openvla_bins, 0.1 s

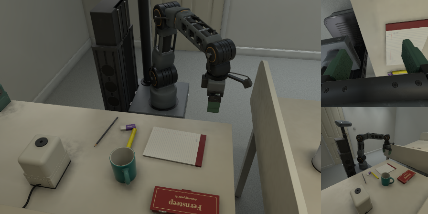R 188 -26 902, 2 76 65, -18 64 -75, 94. Camera 722, -2 -76 -65

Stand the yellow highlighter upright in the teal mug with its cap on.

122 128 129 128 129 129 179
